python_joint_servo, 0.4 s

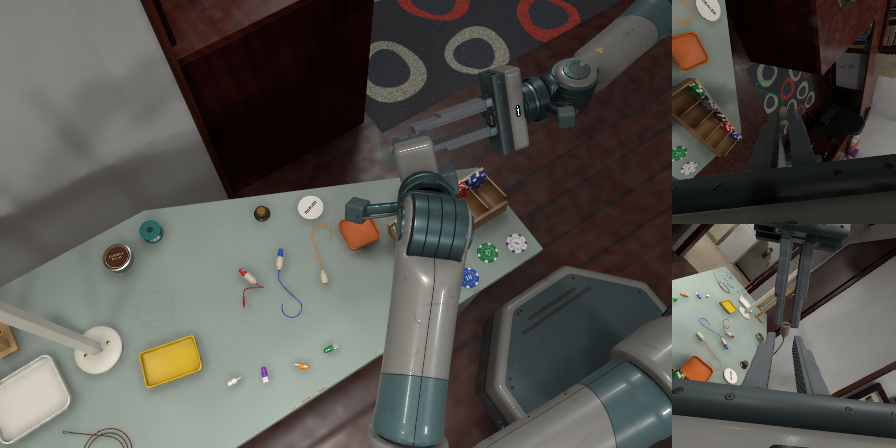R joints 79 4 -89 104 0 -22 -146, 521 359 244, 20 98 -3, 69 -12 71, 26. L joints -18 85 44 130 -82 65 113, 507 393 264, 62 -41 -67, 69 -12 71, 13. Torso joints 607. Camera 218 704 1007, 31 -19 -93, -53 -85 0
right.servo_j([1.385, 0.062, -1.557, 1.810, 0.000, -0.379, -2.550])
right.gripper.move(0.026)
left.servo_j([-0.309, 1.479, 0.768, 2.266, -1.429, 1.141, 1.969])
left.gripper.move(0.013)
torso.move(0.607)

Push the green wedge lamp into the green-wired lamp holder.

right.servo_j([1.389, 0.017, -1.559, 1.754, -0.003, -0.368, -2.543])
left.servo_j([-0.309, 1.480, 0.768, 2.266, -1.429, 1.140, 1.969])
left.gripper.move(0.000)
